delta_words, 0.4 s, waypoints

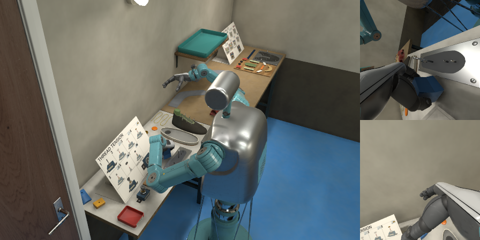R -35 1020 1747, -60 43 -68, -69 15 71, 96, tips 15 -11 123, 21 105 125, 4 105 125. L -62 1351 1539, -26 88 39, -83 0 -56, 40, tips 15 -18 124, 21 -74 125, 4 -73 126. Base. Camera 1405, 1 59 81, 100 -2 0

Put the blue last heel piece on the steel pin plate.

R left 37 down 64 near 6 tipaway 7 ccw 11 tipright 4t500499500i500500501m500500500 L right 5 up 47 away 25 cw 13 close 15t502474494i500518496m500510497 B500500500
